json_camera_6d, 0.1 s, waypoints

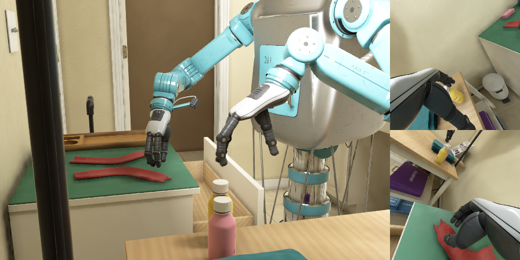R -96 82 1102, 2 98 20, -32 20 -93, 30, tips 15 24 124, 21 69 125, 4 69 125. L 103 45 776, 1 97 23, 92 -10 38, 96, tips 15 12 123, 21 -106 124, 4 -106 125. Base. Camera 1185, -1 -97 -23
{"right": {"position": [-0.096, 0.082, 1.102], "rotation": [0.947, 0.045, -0.318, -0.320, 0.200, -0.926], "gripper": 0.030, "thumb": [0.015, 0.024, 0.124], "index": [0.021, 0.069, 0.125], "middle": [0.004, 0.069, 0.125]}, "left": {"position": [0.103, 0.045, 0.776], "rotation": [-0.397, -0.207, 0.894, 0.918, -0.100, 0.384], "gripper": 0.096, "thumb": [0.015, 0.012, 0.123], "index": [0.021, -0.106, 0.124], "middle": [0.004, -0.106, 0.125]}, "base": [0.000, 0.000, 0.000]}

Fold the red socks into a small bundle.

{"right": {"position": [-0.105, 0.083, 1.095], "rotation": [0.950, 0.062, -0.307, -0.313, 0.224, -0.923], "gripper": 0.029, "thumb": [0.014, 0.025, 0.124], "index": [0.021, 0.069, 0.125], "middle": [0.004, 0.069, 0.125]}, "left": {"position": [0.103, 0.045, 0.776], "rotation": [-0.397, -0.208, 0.894, 0.918, -0.097, 0.385], "gripper": 0.096, "thumb": [0.015, 0.012, 0.123], "index": [0.021, -0.106, 0.124], "middle": [0.004, -0.106, 0.125]}, "base": [0.000, 0.001, 0.000]}
